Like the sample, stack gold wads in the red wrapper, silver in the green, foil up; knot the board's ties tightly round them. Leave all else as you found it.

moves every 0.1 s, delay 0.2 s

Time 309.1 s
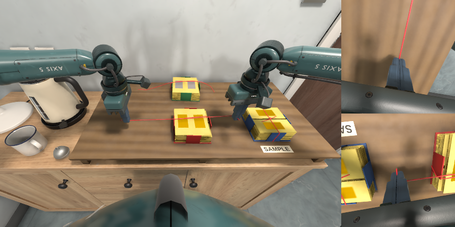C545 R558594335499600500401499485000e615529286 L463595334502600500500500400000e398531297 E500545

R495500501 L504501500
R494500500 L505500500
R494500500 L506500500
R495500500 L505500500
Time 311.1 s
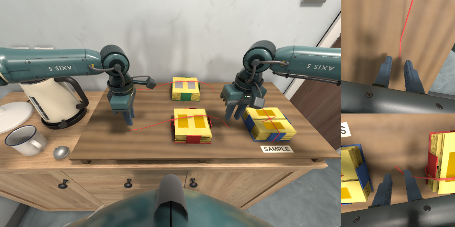C545 R554594335500600500401501486024e613529288 L466595335500600500500500400024e401531299 E500545

hold
hold
hold
hold
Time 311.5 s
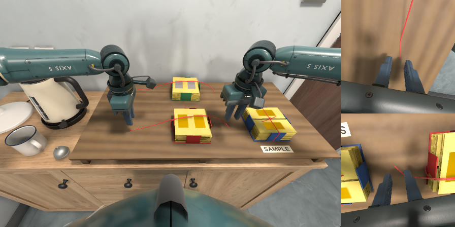C545 R554594335500600500401501486024e613529288 L466595335500600500500500400024e401531299 E500545

hold
R500488500500500500520e499492499 L500489500500500500520
R500475500e500487497 L499476500500500500540
R502465497e502485494 L496464497500500500540
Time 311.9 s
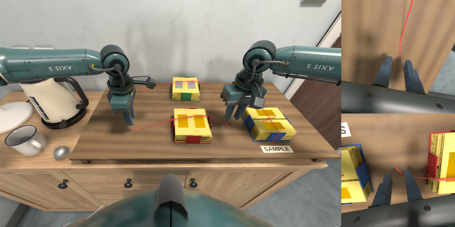C545 R554594335500600500401501486024e613529288 L466595334500600499500499400025e401531299 E500545

R504462493500502500533 L491459494500502500532
R506467488500512500500 L481463487500513500500
R508476484499524500500 L471472480499525500500
R510483480499530500500 L465479477499529500500
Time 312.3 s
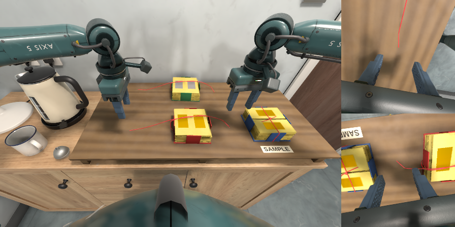C545 R555580333500600501401501488053e614523286 L464582333500600500499500400056e399525296 E500545

R512486477500532501500 L463483475500529500500
R514487476500533501500e515496477 L462484475500529499500
R514487475499533500500 L463485475499528500500
R513488477499530500500 L469487479499523500500
